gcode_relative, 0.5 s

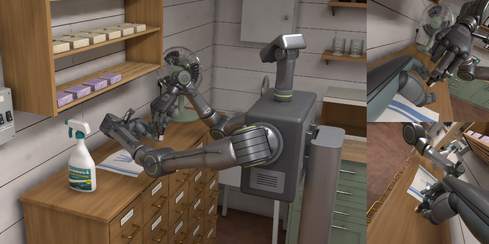R 633 -243 100, 18 1 -98, 18 98 5, 16, tips 18 39 147, 29 76 149, 7 70 146, -12 50 68, -26 49 61. L 651 -205 73, -70 -45 -56, -48 87 -9, 49, tips 18 -22 148, 28 -88 149, 7 -90 149, -12 -48 79, -26 -47 71. Camera -201 1529 814, 36 -87 -33, -92 -39 2

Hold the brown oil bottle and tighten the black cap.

T1 G91 G1 X2.0 Y8.7 Z0.5 A0.0 B-0.7 C0.0 S0.8
T1 M100 (middle) 0.7 1.1 0.3
T1 M100 (ring) -0.1 1.3 0.4
T2 G91 G1 X-5.3 Y-10.6 Z-12.8 A0.3 B-0.2 C0.2 S35.9
T2 M100 (thumb) 0.1 -6.0 -0.3
T2 M100 (index) 0.5 5.7 -0.3
T2 M100 (middle) 0.0 6.9 -0.2
T2 M100 (ring) 0.1 0.8 -1.0
T2 M100 (little) 1.0 0.2 -0.6
